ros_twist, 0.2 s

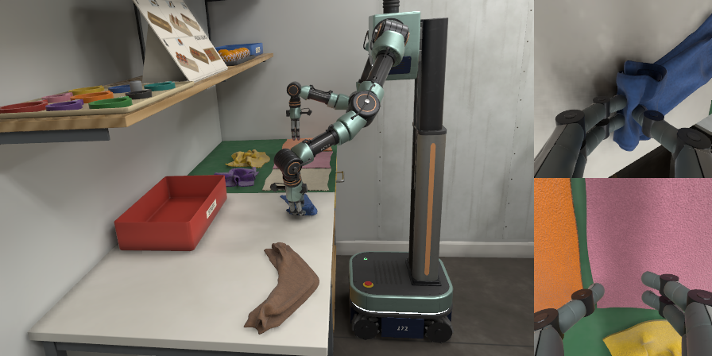R 483 -233 107, 0 0 -100, -1 100 0, 40, tips 0 -29 146, 12 28 147, -12 28 147. L 400 515 23, -8 -46 -89, -16 -87 46, 5, tips 0 18 146, 12 -4 147, -12 -4 147. Base. Camera 243 1912 630, 18 -93 -32, -98 -16 -7

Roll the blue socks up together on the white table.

right_twist: {linear: {x: 0.000, y: 0.000, z: 0.000}, angular: {x: 0.00, y: 0.00, z: 0.00}}
right_gripper: {position: 0.039}
right_thumb: {thumb_x: 0.000, thumb_y: 0.000, thumb_z: 0.000}
right_index: {index_x: 0.000, index_y: 0.000, index_z: 0.000}
right_middle: {middle_x: 0.000, middle_y: 0.000, middle_z: 0.000}
left_twist: {linear: {x: -0.002, y: 0.003, z: 0.010}, angular: {x: 0.13, y: -0.02, z: 0.02}}
left_gripper: {position: 0.000}
left_thumb: {thumb_x: 0.000, thumb_y: 0.000, thumb_z: 0.000}
left_index: {index_x: 0.000, index_y: 0.000, index_z: 0.000}
left_middle: {middle_x: 0.000, middle_y: 0.000, middle_z: 0.000}
cmd_vel: {linear: {x: 0.000, y: 0.000}, angular: {z: 0.00}}
